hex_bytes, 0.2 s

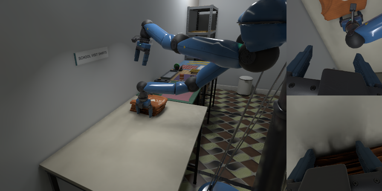R -12 596 1120, 4 98 17, -87 -6 49, 92. L -28 222 1151, -24 97 -1, 52 12 -84, 93. Base. Camera 619, -1 37 93, 100 3 0

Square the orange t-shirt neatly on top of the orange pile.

7DC7D68067FB7F67CC066800800800800800800037800800800
